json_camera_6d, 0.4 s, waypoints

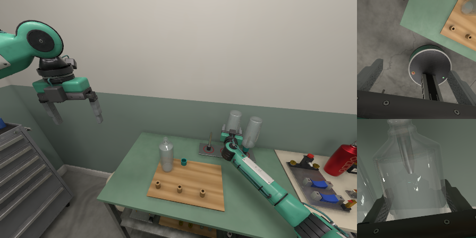R 326 55 846, 34 -51 79, -94 -19 29, 81. L -301 1 418, 0 84 54, 100 -3 5, 110. Base. Camera 706, 0 -84 -54
{"right": {"position": [0.326, 0.055, 0.846], "rotation": [0.001, 0.838, 0.545, -0.940, -0.186, 0.287], "gripper": 0.081}, "left": {"position": [-0.301, 0.001, 0.418], "rotation": [-0.061, -0.537, 0.842, 0.998, -0.032, 0.052], "gripper": 0.110}, "base": [0.000, 0.000, 0.000]}

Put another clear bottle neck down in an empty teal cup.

{"right": {"position": [0.326, 0.075, 0.858], "rotation": [0.001, 0.838, 0.545, -0.940, -0.186, 0.287], "gripper": 0.066}, "left": {"position": [-0.301, 0.001, 0.417], "rotation": [-0.061, -0.536, 0.842, 0.998, -0.032, 0.052], "gripper": 0.110}, "base": [0.000, 0.000, 0.000]}
